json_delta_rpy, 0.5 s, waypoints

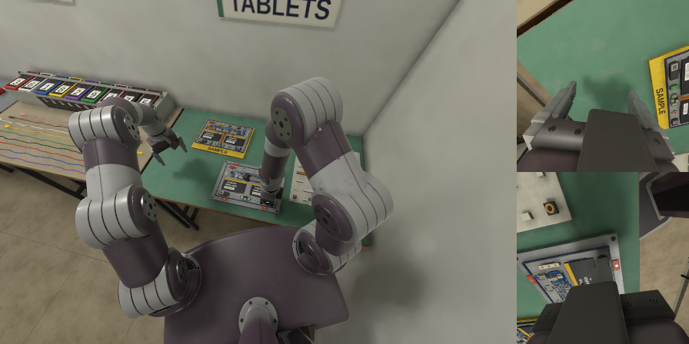R 279 -113 31, 0 -1 -100, -90 44 0, 0. L 546 243 86, 1 0 -100, 50 -87 1, 94. Base. Camera 9 -14 719, 51 -11 -85, -21 -98 0

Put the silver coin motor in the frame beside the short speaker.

{"right": {"position": {"x": 3.8, "y": -17.4, "z": 19.7}, "rotation": {"roll": 0.0, "pitch": 0.2, "yaw": 6.0}, "grip": 0.36}, "left": {"position": {"x": -0.1, "y": 0.0, "z": 0.6}}}
